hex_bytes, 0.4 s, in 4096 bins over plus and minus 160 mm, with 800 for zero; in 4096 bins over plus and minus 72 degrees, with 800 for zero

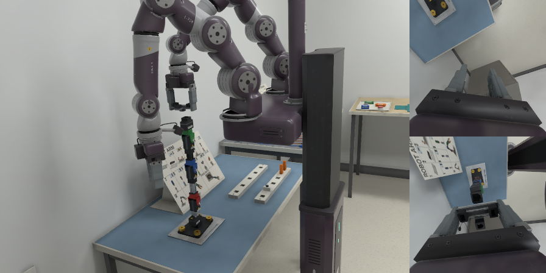R -101 246 1219, 0 100 0, 86 0 -50, 83. L -172 390 899, 1 100 1, 37 1 -93, 48. Base. Camera 762, -2 29 96, 100 8 0

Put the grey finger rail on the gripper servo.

89E80A89F80080080059E8008008008008008007C3800800800
